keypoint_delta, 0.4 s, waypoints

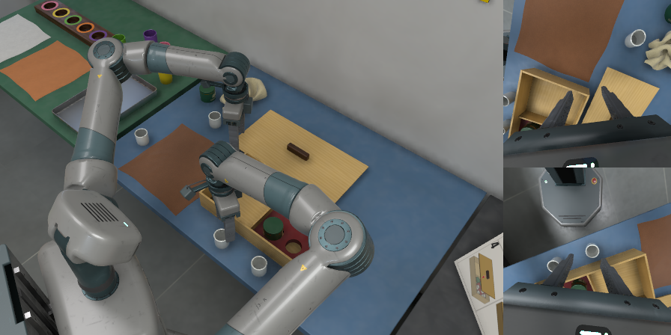R -75 1046 673, 0 100 -1, -33 1 94, 67. L -49 1033 972, 0 100 -1, 19 0 98, 70. Base. Camera 1153, -1 77 64, 100 1 0

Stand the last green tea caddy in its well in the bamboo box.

R485521511499501502499499502 L435502669501500506499501497 B500500500
